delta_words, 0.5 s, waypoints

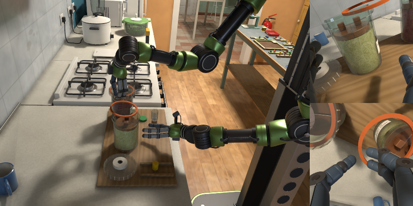R -128 563 968, -4 100 -5, 58 -2 -82, 16, tips 0 -17 145, 12 16 147, -12 16 147. L 14 671 874, -99 9 14, 17 39 91, 126, tips 0 72 145, 12 -71 147, -12 -71 146. Base. Camera 774, 3 53 85, 100 -6 0

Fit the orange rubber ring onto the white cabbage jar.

R right 0 open 1t500500500i500501500m500500500 L left 7 down 5 near 6 tipaway 22 ccw 8 tipright 6t500500500i500500500m500501500 B500500500
